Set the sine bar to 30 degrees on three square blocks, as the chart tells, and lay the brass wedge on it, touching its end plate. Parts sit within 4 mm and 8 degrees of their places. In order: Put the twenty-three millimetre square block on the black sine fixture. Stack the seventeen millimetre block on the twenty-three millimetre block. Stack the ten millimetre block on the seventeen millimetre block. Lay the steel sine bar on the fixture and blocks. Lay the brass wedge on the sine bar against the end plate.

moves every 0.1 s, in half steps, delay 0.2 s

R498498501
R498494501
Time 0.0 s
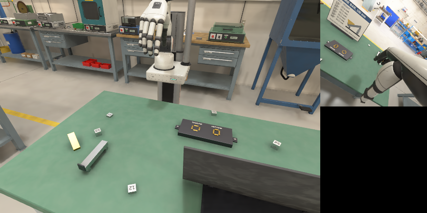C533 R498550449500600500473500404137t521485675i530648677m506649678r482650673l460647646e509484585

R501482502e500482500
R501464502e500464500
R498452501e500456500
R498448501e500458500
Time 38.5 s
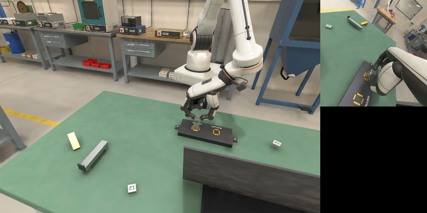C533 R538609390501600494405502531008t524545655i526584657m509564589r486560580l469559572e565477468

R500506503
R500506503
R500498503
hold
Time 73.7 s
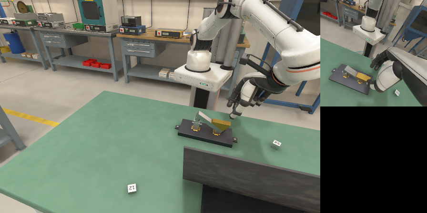C533 R568588379474596510534499594048t521532677i534601678m509601678r486557594l469555585e569505440

done
